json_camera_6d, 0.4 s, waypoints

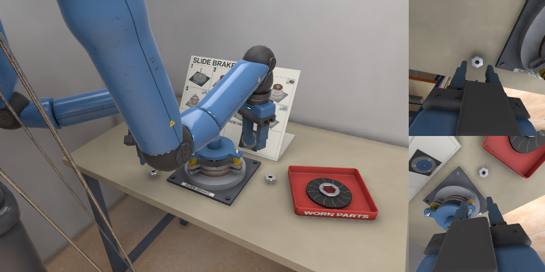R 139 12 820, 4 85 52, 53 42 -73, 45. L -164 80 911, 5 85 52, 88 20 -42, 45. Base. Camera 586, -4 -85 -52
{"right": {"position": [0.139, 0.012, 0.820], "rotation": [0.846, -0.305, 0.437, 0.532, 0.424, -0.733], "gripper": 0.045}, "left": {"position": [-0.164, 0.080, 0.911], "rotation": [0.465, -0.477, 0.746, 0.884, 0.205, -0.420], "gripper": 0.045}, "base": [0.000, 0.000, 0.000]}

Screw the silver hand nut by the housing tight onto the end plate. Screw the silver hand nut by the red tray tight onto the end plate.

{"right": {"position": [0.195, 0.068, 0.850], "rotation": [0.360, -0.501, 0.787, 0.932, 0.151, -0.330], "gripper": 0.045}, "left": {"position": [-0.164, 0.080, 0.912], "rotation": [0.466, -0.477, 0.745, 0.884, 0.204, -0.421], "gripper": 0.045}, "base": [0.000, 0.000, 0.000]}
